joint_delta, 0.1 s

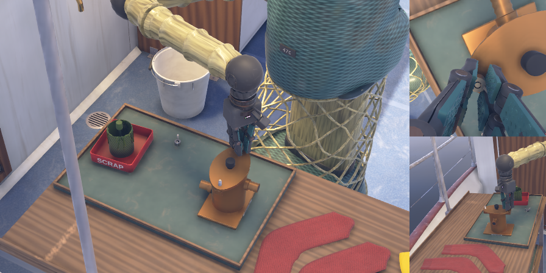R joints 104 11 94 94 104 95 -164, 661 183 1015, 0 1 -100, 92 -39 0, 13. Torso joints 516. Camera 1635 904 2259, -53 -46 -71, -66 75 1

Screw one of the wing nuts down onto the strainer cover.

R503500494501502495554487
